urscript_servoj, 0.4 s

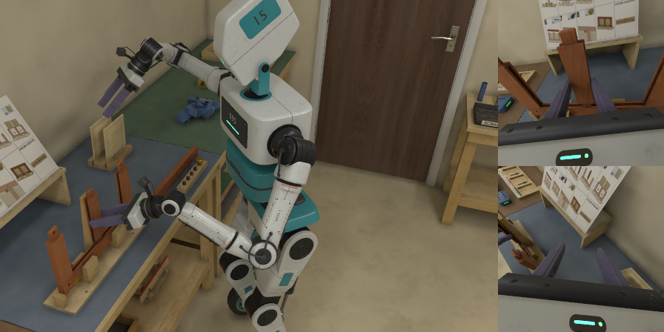R joints 102 72 -69 126 -103 88 52, 494 -303 377, 70 0 -72, 0 -100 0, 72. L joints 25 18 -30 109 -156 51 3, 609 32 183, 78 -51 -36, -57 -82 -6, 45. Torso joints 379. Base. Camera 716 1294 1194, -36 -74 -56, -91 42 2
servoj([1.7797, 1.2485, -1.1960, 2.1913, -1.8016, 1.5342, 0.9140]) # right
rq_move(112) # right
servoj([0.4412, 0.3065, -0.5215, 1.9005, -2.7202, 0.8949, 0.0533]) # left
rq_move(165) # left
set_torso([0.379])
set_base([0.000, 0.000, 0.0000])

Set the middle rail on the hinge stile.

servoj([0.4246, 0.3099, -0.5241, 1.8872, -2.7223, 0.8644, 0.0451]) # left
rq_move(185) # left
set_base([0.000, 0.000, -0.0002])
